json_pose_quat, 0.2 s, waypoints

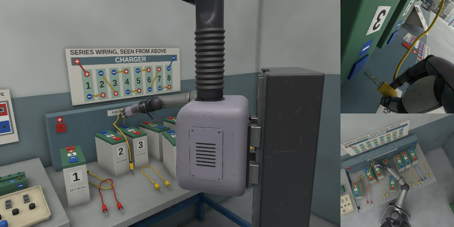R 581 -515 224, 85 -41 -33, 44 90 0, 5, tips 13 26 104, 13 49 105, 6 37 53, -8 37 46. Base. Camera -38 544 503, 31 -92 -22, -95 -31 -4
{"arm": {"position": [0.581, -0.515, 0.224], "rotation": [0.564, 0.183, 0.795, -0.129], "gripper": 0.005, "thumb": [0.013, 0.026, 0.104], "index": [0.013, 0.049, 0.105], "middle": [0.006, 0.037, 0.053], "ring": [-0.008, 0.037, 0.046]}, "base": [0.000, 0.000, 0.000]}

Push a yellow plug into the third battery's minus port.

{"arm": {"position": [0.580, -0.515, 0.216], "rotation": [0.560, 0.186, 0.798, -0.125], "gripper": 0.000, "thumb": [0.013, 0.036, 0.101], "index": [0.014, 0.041, 0.102], "middle": [0.006, 0.038, 0.053], "ring": [-0.008, 0.037, 0.047]}}
